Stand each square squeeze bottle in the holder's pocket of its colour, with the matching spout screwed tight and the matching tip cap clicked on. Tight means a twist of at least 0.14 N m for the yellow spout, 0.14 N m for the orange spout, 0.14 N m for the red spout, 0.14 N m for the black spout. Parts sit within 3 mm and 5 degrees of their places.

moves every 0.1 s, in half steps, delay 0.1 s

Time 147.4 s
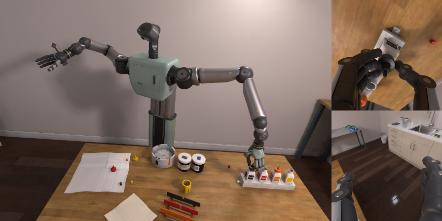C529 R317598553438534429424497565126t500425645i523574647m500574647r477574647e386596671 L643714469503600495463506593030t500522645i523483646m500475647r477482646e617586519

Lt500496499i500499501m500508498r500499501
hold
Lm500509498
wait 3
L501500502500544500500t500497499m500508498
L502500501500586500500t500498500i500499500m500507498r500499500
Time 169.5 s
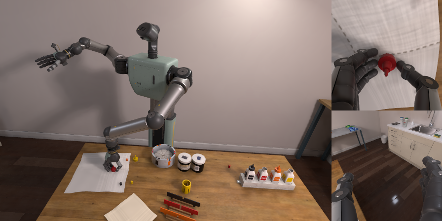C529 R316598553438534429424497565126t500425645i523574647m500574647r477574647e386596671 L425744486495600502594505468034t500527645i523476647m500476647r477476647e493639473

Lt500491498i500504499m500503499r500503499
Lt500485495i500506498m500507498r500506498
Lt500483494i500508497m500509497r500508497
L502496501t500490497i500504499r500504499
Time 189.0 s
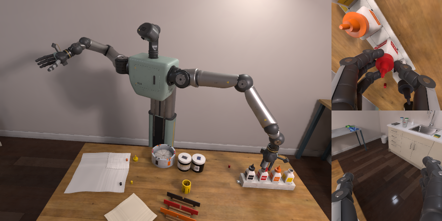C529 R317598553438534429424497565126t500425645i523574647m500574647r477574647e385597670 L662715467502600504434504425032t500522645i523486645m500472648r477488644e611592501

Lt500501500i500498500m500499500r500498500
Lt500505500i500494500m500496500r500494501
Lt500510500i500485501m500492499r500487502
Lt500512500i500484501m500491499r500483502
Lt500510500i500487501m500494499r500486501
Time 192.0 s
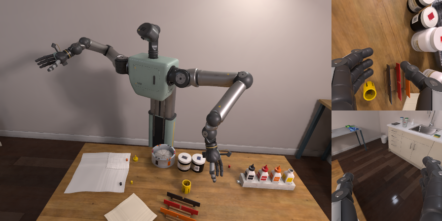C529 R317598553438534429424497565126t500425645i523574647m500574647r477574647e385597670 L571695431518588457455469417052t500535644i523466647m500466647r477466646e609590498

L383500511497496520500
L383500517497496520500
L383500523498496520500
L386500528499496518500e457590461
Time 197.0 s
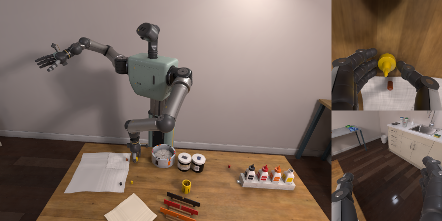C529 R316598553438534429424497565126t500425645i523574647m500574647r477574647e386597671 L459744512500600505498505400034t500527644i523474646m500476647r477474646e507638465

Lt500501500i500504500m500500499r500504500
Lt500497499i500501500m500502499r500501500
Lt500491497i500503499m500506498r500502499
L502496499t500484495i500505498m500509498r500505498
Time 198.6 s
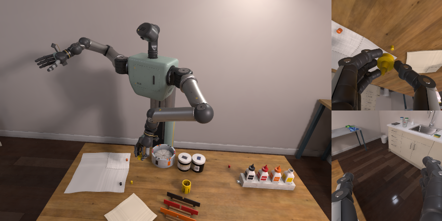C529 R316598553438534429424497565126t500425645i523574647m500574647r477574647e386597671 L473707477471593477561499420030t500522645i523483645m500475647r477483646e552616456

L555454422491454518500e587472529
L561462422496452515500
L567474423499450512500t500494499m500509498r500501500
L572486427501450511500t500490497i500502499m500510497r500502499
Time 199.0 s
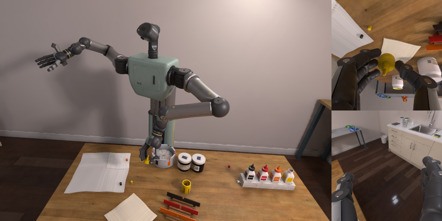C529 R316598553438534429424497565126t500425645i523574647m500574647r477574647e386597671 L485697459471587461584505447031t500524645i523481646m500476647r477480646e572610462

L580494431502454509500t500488497i500503499m500511497r500503500
L585498435502456507500t500489497
L588500439502456507500t500491498m500512497
L593500443502458507500t500494498i500499500m500511497
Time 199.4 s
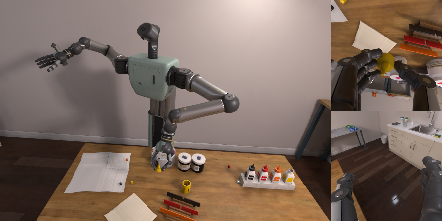C529 R317598553438534429424497565126t500425645i523574647m500574647r477574647e386597671 L503696443480587454597511480030t500522645i523483645m500475648r477483646e587609471

L595500450500458506500t500496499m500510497r500499500
L595498456500460508500t500498499i500498500m500509497r500497500
L599498459500458508500i500498501m500508498
L601498464502458509500t500498499
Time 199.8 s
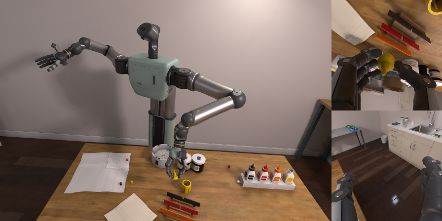C529 R317598553438534429424497565126t500425645i523574647m500574647r477574647e386597671 L524696432490586451598517511031t500523645i523482645m500476647r477482646e599608482

L602500469502458509500t500494498i500500501m500510497r500501500
L603500473500458508500t500491497i500502499m500511497
L605498480500458508500t500490497i500503499m500511497r500503500
L606498484500458508500
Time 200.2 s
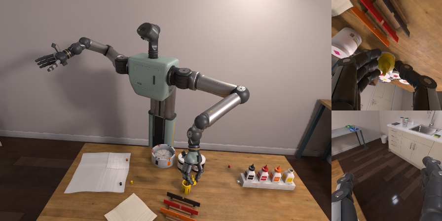C529 R317598553438534429424497565126t500425645i523574647m500574647r477574647e386597671 L546697424501587450588524542030t500523645i523482646m500476647r477482646e607606492

L607498489498458508500e528498549
L605498494498460508500t500492498m500510498
L606498499497460510500t500493499i500499500r500499500
L607500505497458510500t500495499m500510497
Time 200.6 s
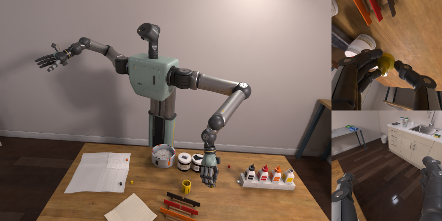C529 R317598553438534429424497565126t500425645i523574647m500574647r477574647e385597670 L570696422510587451568530567030t500522645i523483645m500475648r477484646e613605503

L606498509495458509500t500496499i500498500m500509497r500498500
L606496513495458509500t500497499r500498500e517502550
L605498519499458510500t500498499i500498500m500508498r500498500
L604498521501458511500t500496499m500509497
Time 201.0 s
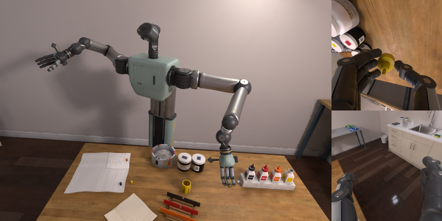C529 R317598553438534429424497565126t500425645i523574647m500574647r477574647e385597670 L594696423519587454541536584031t500523645i523482645m500476647r477482646e617604514

L605498525506458514500t500493498i500501500m500510497r500501500
L606498530510458517500t500490497i500503500m500511497r500502500
L603498533512460518500t500489496m500511497r500503499
L602498537514460518500t500490497e502504509
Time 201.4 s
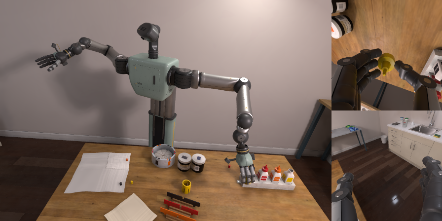C529 R317598553438534429424497565126t500425645i523574647m500574647r477574647e385597670 L617696429521591466508533594030t500523645i523483645m500476647r477482646e619604520

L599496540515458521500t500491498m500511498r500501500e500508500
L598496542515458521500t500493498m500510497
L597498546515458521500t500494498i500499500m500510497r500499500
L596498550515456521500t500496499i500498500r500498500
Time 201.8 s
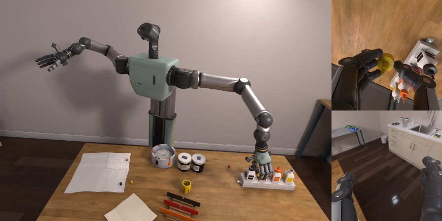C529 R317598553438534429424497565126t500425645i523574647m500574647r477574647e385597670 L639696438514597482474521594030t500522645i523484645m500475647r477483645e619604521

L592498551514456518500t500497500m500509498
L582498550514458516500r500498501
L563498541507466510500t500495498m500511497
L542496528501478502500t500494498
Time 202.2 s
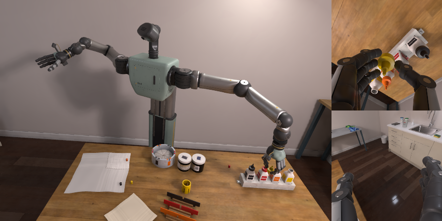C529 R317598553438534429424497565126t500425645i523574647m500574647r477574647e385597670 L658697449503600495443506582031t500524645i523482645m500476647r477481646e616604511

L522496519501490498500t500495498m500508498
Lm500509498
hold
Lt500493498m500510497r500501499
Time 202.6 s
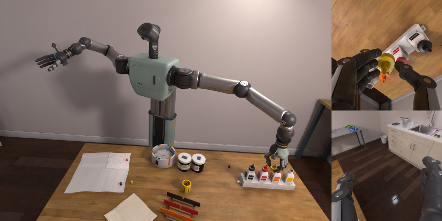C529 R317598553438534429424497565126t500425645i523574647m500574647r477574647e385597670 L663696452503600496437505578030t500524645i523482645m500476647r477481646e616604509

Li500501500r500502499
Lt500492498
Lm500510497
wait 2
Lt500494498 B498504501
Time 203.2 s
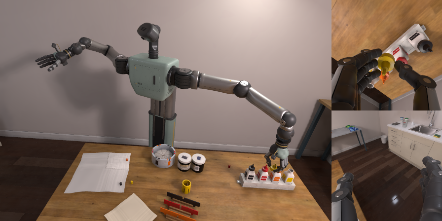C529 R317598553438534429424496565126t500425645i523574647m500574647r477574647e385597670 L663696452504600496437505578030t500523645i523483645m500476647r477482645e616604509

Li500499500m500509498 B492514505
B484527510
Lm500510497 B477537515
B473544517
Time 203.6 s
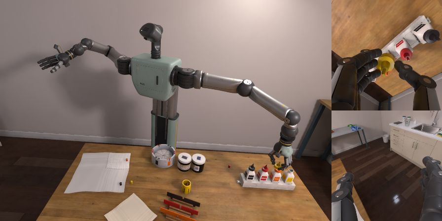C529 R324599549440535428422497563126t500425645i523574647m500574647r477574647e391597669 L673695456504600496436506576030t500523645i523482645m500476647r477482645e624604512

L510506503 B473544517
B477537514
L490492499500500500500 B484527510
Lt500493498i500501500m500511497 B493512505
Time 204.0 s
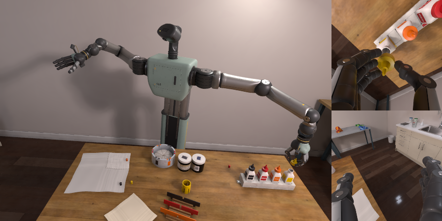C529 R352596543443534425420496559126t500425645i523574647m500574647r477574647e408597666 L703698467503600496432505573030t500523645i523482645m500476647r477482645e649604520

hold
hold
hold
hold
